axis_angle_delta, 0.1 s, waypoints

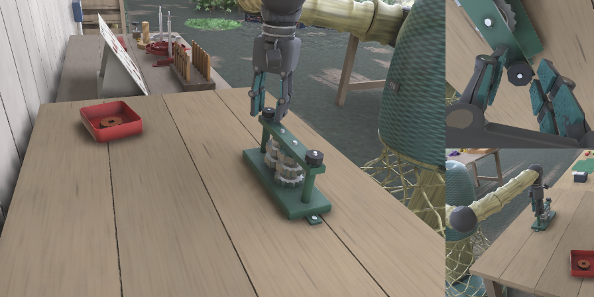R 600 239 130, 0 0 -100, 85 -52 0, 41. Base. Camera 742 909 418, -6 -86 -50, -100 4 4

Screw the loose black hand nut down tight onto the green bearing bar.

position: 0.0 0.0 0.0; rotation: 0.18 0.01 -0.98 0.5; gripper: 0.2
base: 0.0 0.0 0.0
